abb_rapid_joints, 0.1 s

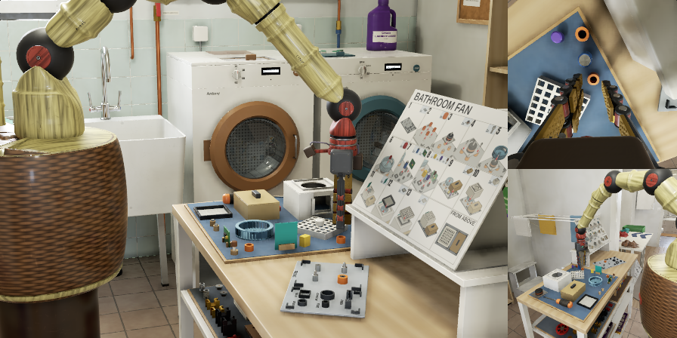R joints 37 47 28 64 0 40 13, 588 -421 71, 1 0 -100, -77 -64 0, 30. Torso joints 396. Base. Camera -640 -1631 616, 60 76 -24, 78 -62 0
MoveAbsJ [37.2,46.7,28.4,64.2,0.2,40.1,12.6], vmax, fine, tool0;
g_MoveTo 30.2;
Set_torso [396.3];
Set_base [0.0,0.0,0.0];

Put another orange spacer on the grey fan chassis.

MoveAbsJ [37.3,48.8,28.5,62.9,0.3,39.3,12.5], vmax, fine, tool0;
